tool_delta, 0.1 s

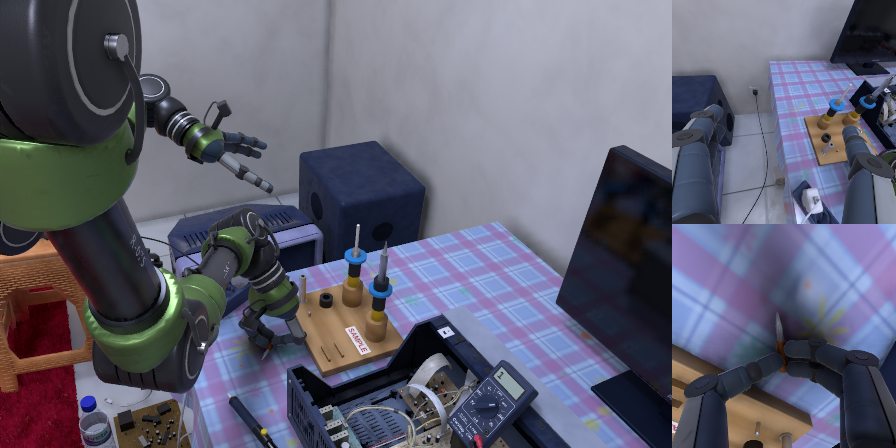R -80 795 753, -5 100 1, -93 -6 38, 1, tips 0 -9 128, 12 9 131, -12 9 130. L -117 550 977, 85 50 18, 21 0 -98, 126, tips 0 75 146, 12 -74 147, -12 -74 146. Base. Camera 800, 3 57 82, 100 -5 0

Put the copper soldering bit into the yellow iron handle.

R500500499500500500499t500504498i500496497m500497498 L500500500t500500500i500500500m500500500 B500500500
